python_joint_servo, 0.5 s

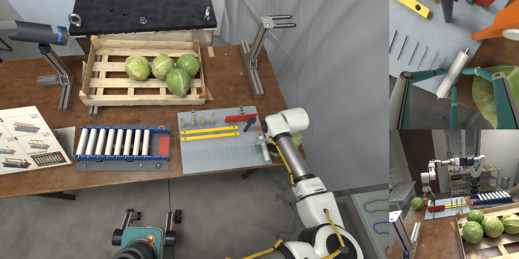R joints 105 80 -108 92 87 -80 95, 527 -623 29, 1 -7 -100, 14 -99 7, 47, tips 0 -30 199, 25 15 199, -26 15 199. Torso joints 253. Base. Camera 227 -263 868, 41 -2 -91, 3 -100 3
arm.servo_j([1.831, 1.390, -1.885, 1.609, 1.511, -1.391, 1.655])
arm.gripper.move(0.047)
arm.move_thumb(0.000, -0.030, 0.199)
arm.move_index(0.025, 0.015, 0.199)
arm.move_middle(-0.026, 0.015, 0.199)
torso.move(0.253)
base.move(0.000, 0.000, 0.000)

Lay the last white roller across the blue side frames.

arm.servo_j([1.823, 1.391, -1.887, 1.611, 1.508, -1.378, 1.656])
arm.gripper.move(0.034)
arm.move_thumb(0.000, -0.024, 0.199)
arm.move_index(0.021, 0.012, 0.199)
arm.move_middle(-0.021, 0.012, 0.199)
